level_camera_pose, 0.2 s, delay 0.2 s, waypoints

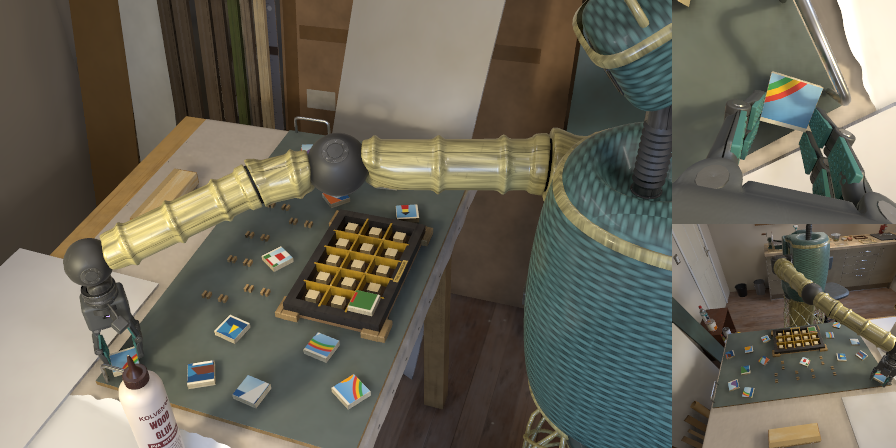R -511 1109 1010, 0 100 0, -94 0 -35, 51. Base. Camera 2073, -5 63 77, 100 8 0
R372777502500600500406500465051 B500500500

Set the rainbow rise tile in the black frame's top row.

R372766502500600500406500465046
